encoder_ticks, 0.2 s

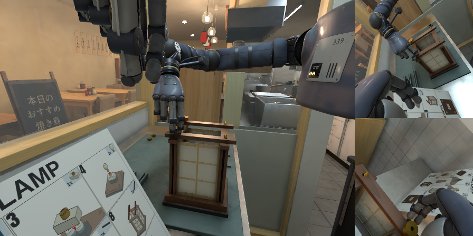R joints 83 19 -85 84 106 -62 -40, 509 56 239, 0 0 -100, -15 99 0, 30, tips 15 24 125, 24 69 125, 6 69 126, -10 41 66, -21 39 59. L joints 87 60 -63 72 118 -102 -69, 521 369 384, 0 0 -100, 0 100 0, 20, tips 15 -29 124, 24 -65 125, 6 -64 125, -10 -40 66, -21 -39 60. Torso joints 765. Base. Camera 482 520 380, 4 -97 -24, -100 -5 2
2991,2266,1079,3001,3250,1345,1597,30,15,24,125,24,69,125,6,69,126,-10,41,66,-21,39,59,3035,2735,1330,2871,3391,885,1264,20,15,-29,124,24,-65,125,6,-64,125,-10,-40,66,-21,-39,60,765,0,0,2048

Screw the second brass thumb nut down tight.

2974,2179,1123,2841,3342,1153,1273,30,15,24,125,24,69,125,6,68,126,-10,41,65,-22,39,59,3035,2736,1331,2871,3392,885,1263,20,15,-29,125,23,-64,126,6,-64,125,-10,-40,65,-21,-39,59,765,0,0,2048
